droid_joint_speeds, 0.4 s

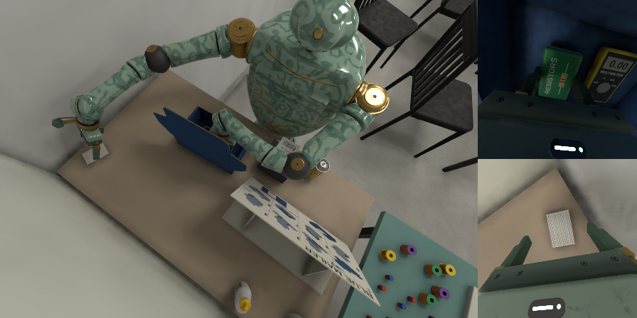R joints 82 50 -68 45 88 -72 37, 665 -567 81, 45 -18 -87, -37 -93 0, 109. L joints 84 -11 -94 87 109 -106 136, 348 -139 25, 0 -1 -100, 4 -100 1, 59. Torso joints 297. Base. Camera 676 76 897, -33 -13 -93, -53 85 7

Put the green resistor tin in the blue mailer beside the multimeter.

[-0.04, -0.07, 0.01, -0.12, -0.03, 0.08, -0.08, 0.01, -0.03, 0.00, -0.02, -0.03, -0.04, 0.02, -0.03, 0.30, 0.000, 0.000, 0.000, 0.000]
